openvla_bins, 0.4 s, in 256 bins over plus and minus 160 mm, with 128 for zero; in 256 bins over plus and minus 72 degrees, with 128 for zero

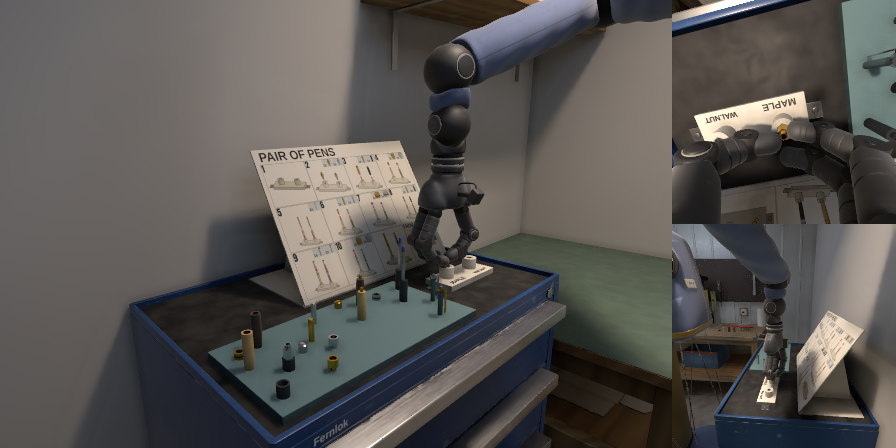R 212 74 836, 2 97 23, -90 12 -41, 1, tips 0 -14 159, 15 12 160, -15 7 158. Base. Camera 312, -2 -97 -23

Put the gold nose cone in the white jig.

129 128 128 128 139 131 0 128 128 128 128 128 128 128 128 128 128 128 128
